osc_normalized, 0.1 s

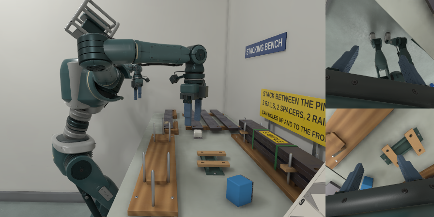R 200 -562 182, 1 2 -100, 91 42 1, 72. L 422 243 169, -13 -21 -97, -18 -96 23, 86. Base. Camera -279 -1074 335, 56 81 -16, 82 -57 -1

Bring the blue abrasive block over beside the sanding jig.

[-0.005, -0.042, -0.019, 0.000, -0.001, -0.114, -0.31, 0.013, 0.072, -0.029, -0.031, 0.017, -0.028, -0.56, 0.000, 0.000, 0.000]
